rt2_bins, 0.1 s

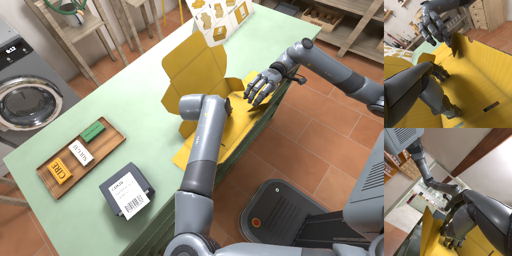R 442 -85 84, 5 82 -57, 5 57 82, 39, tips 16 19 123, 26 75 124, 6 75 124, -15 75 121. L 519 19 18, 0 -2 -100, -1 100 -2, 80, tips 17 1 123, 28 -95 125, 6 -95 125, -17 -95 121. Base. Camera 311 339 646, 37 -32 -87, -75 -65 -8

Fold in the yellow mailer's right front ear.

0 128 128 128 128 128 128 153 128 128 128 128 128 128 128 128 128 128 128 128 128 128 128 128 128 128 82 128 128 128 128 128 128 128 128 128 128 128 128 128 128 128
